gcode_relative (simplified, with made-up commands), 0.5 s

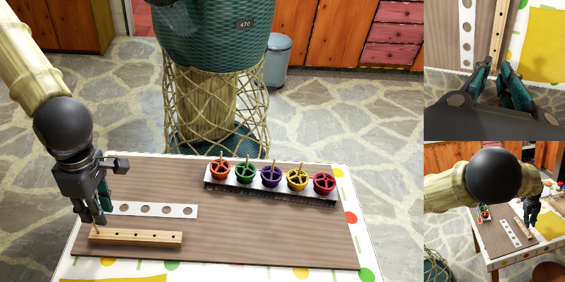R 637 -516 824, 0 0 -100, 87 -50 0, 21. Camera 1096 -445 1401, -68 26 -68, 35 94 2

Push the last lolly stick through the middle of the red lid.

G91 G1 X-0.1 Y0.9 Z-11.0
